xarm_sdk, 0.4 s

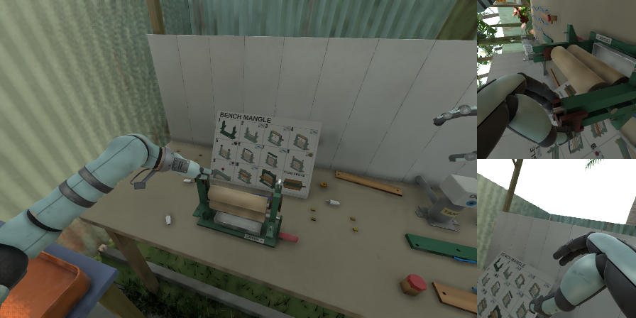R 401 -426 412, 48 62 -62, 80 -2 60, 62, tips 13 2 104, 17 77 106, 3 76 105. L 568 70 213, 65 -28 -71, 38 92 -1, 28, tips 12 -19 104, 18 -60 106, 3 -61 105. Base. Camera 134 -9 576, 81 -7 -58, -8 -100 1
right.set_servo_cartesian([400.8, -426.0, 411.7, 136.0, -30.5, 114.3])
right.set_gripper_position(653)
right.move_thumb(12.6, 1.9, 104.4)
right.move_index(17.4, 76.9, 105.6)
right.move_middle(3.3, 76.1, 105.2)
left.set_servo_cartesian([567.7, 70.4, 213.0, -178.8, 44.9, 158.5])
left.set_gripper_position(300)
left.move_thumb(12.1, -19.3, 104.3)
left.move_index(17.8, -60.1, 105.6)
left.move_middle(3.3, -60.6, 105.1)
base.move(0.0, 0.0, 0.0)

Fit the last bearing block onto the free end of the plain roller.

right.set_servo_cartesian([400.9, -425.5, 411.9, 136.0, -30.4, 114.3])
right.set_gripper_position(651)
right.move_thumb(12.6, 2.2, 104.4)
right.move_index(17.4, 77.5, 105.5)
right.move_middle(3.3, 76.3, 105.2)
left.set_servo_cartesian([568.2, 72.8, 178.6, -178.2, 44.6, 158.9])
left.set_gripper_position(142)
left.move_thumb(13.6, -34.7, 100.3)
left.move_index(17.1, -50.2, 103.1)
left.move_middle(2.9, -53.9, 103.2)
